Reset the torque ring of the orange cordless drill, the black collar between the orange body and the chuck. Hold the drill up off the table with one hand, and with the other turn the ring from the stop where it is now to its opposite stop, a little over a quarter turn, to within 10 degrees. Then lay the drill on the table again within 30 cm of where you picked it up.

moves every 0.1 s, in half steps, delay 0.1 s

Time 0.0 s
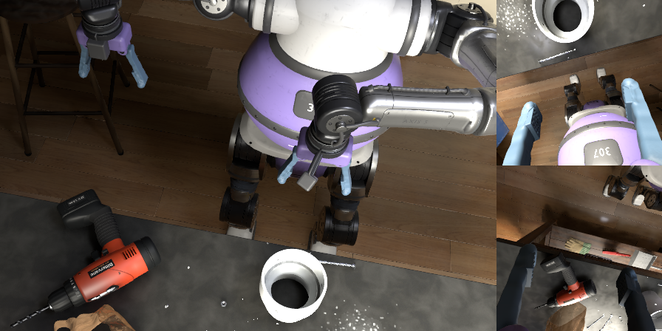C557 R445705433500600500598500481100e418671506 L541711379500600500402500518100e620664388

hold
R499506490500508497500
R495516476502522496500
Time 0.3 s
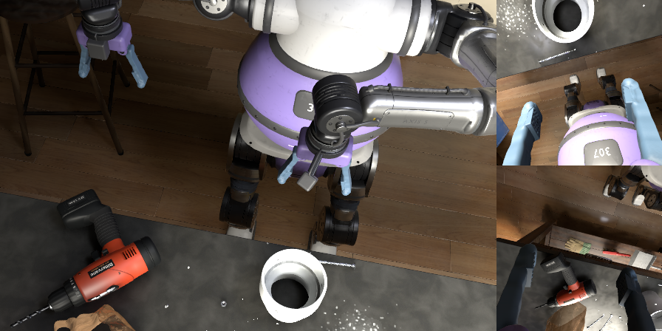C557 R445705433501600500598499481100e418671506 L541711379500600500402500518100e620664388

R490524461502534493500
R491530450501544492500
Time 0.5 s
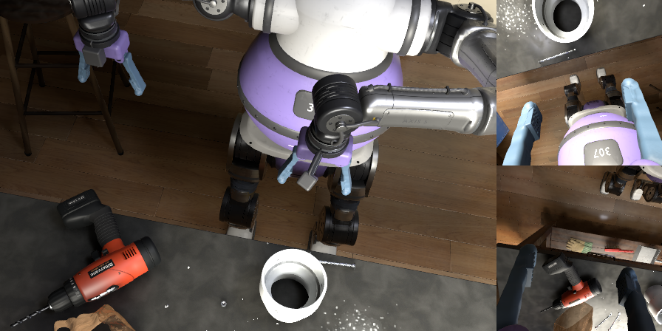C557 R444707429503600501595498470100e419668504 L541711379500600500402500518100e620664388

R490534445501550492500
R488534447501552492500
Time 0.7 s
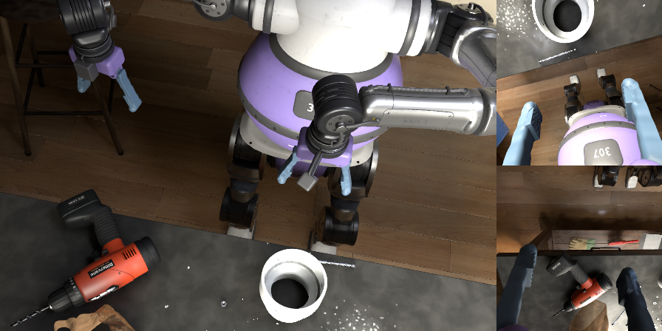C557 R443711423506600501588495453100e419665501 L541711379500600500402500518100e620664388

R490534448501552489500
R491534450501554489500
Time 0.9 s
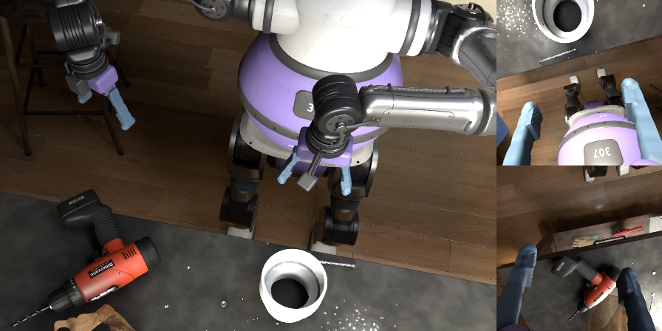C557 R442715418510599500577492437100e420661497 L541711379500600500402500518100e620664388

R491534453501554492500
R492532454501552492500
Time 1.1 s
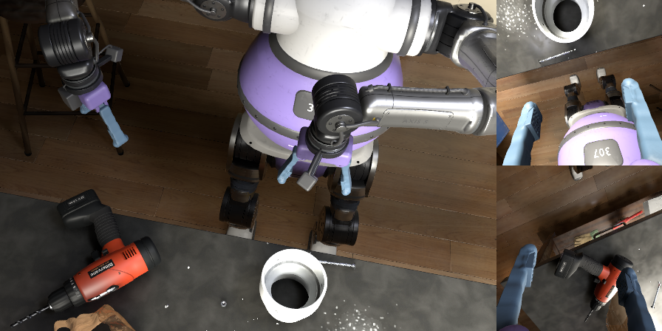C557 R441719412514599499562490422100e421659493 L541711379500600500402500518100e620664388

R493530456499552490500
R493532458499552490500
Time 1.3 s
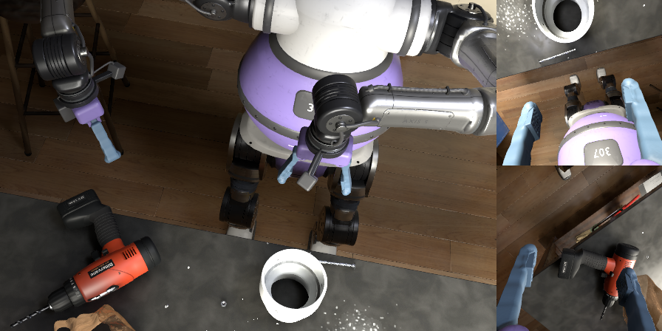C557 R440722407517598496544489411100e421658489 L541711379500600500402500518100e620664388

R493532461501552489500
R494530466501554489500
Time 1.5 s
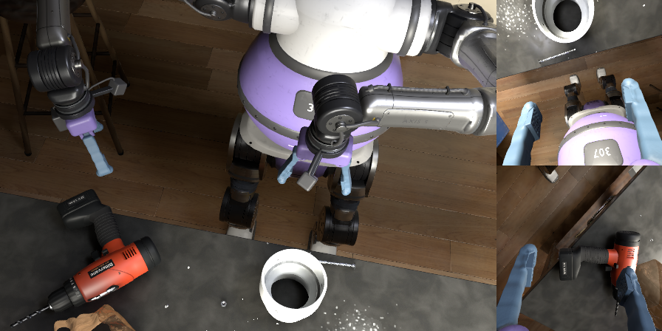C557 R440726402520598493525488404100e422657485 L541711379500600500402500518100e620664388

R495530467501554492500
R495530470501552492500
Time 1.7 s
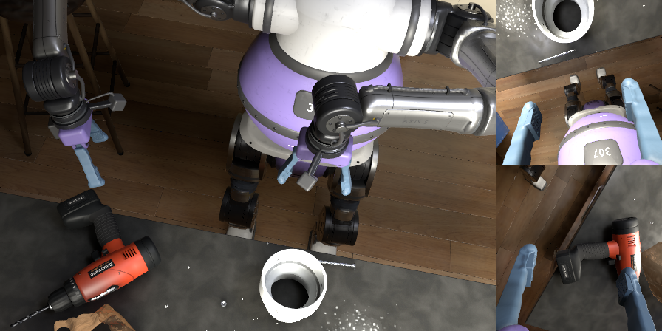C557 R439730399522597489504488401100e422657483 L541711379500600500402500518100e620664388

R496528471502552490500
R496528474501552489500e507492481
